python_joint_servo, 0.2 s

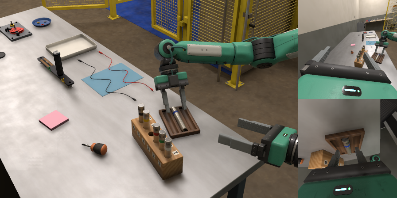R joints 54 18 -36 59 -101 101 92, 691 -131 46, -26 58 -77, -91 -41 0, 50. L joints 16 -1 24 143 45 -83 140, 523 269 309, 92 -39 -7, -39 -86 -32, 110. Torso joints 665. Camera 595 925 874, 14 -79 -60, -99 -16 -2
right.servo_j([0.940, 0.308, -0.633, 1.023, -1.759, 1.757, 1.607])
right.gripper.move(0.050)
left.servo_j([0.272, -0.020, 0.411, 2.503, 0.779, -1.445, 2.443])
left.gripper.move(0.110)
torso.move(0.665)

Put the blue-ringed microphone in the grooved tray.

right.servo_j([0.980, 0.325, -0.623, 1.046, -1.731, 1.803, 1.644])
right.gripper.move(0.060)
